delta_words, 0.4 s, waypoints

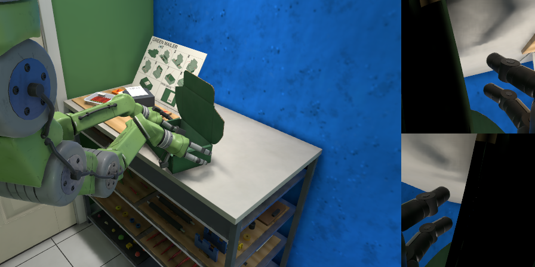R 41 593 899, 78 54 31, -50 24 83, 47, tips 18 -26 146, 18 37 146, -18 26 146, -18 -26 147. L -87 599 1110, 61 58 54, -50 -23 83, 37, tips 18 26 146, 18 -27 147, -18 -26 147, -18 26 146. Base. Camera 1459, 3 49 87, 100 -6 0

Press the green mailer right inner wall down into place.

R right 1 down 1 away 1 tipaway 0 close 4t500501500i500496500m500500500r500500500 L right 1 up 5 tipaway 1 cw 1 tipright 2 close 1t500500500i500500500m500500500r500500499 B500500500
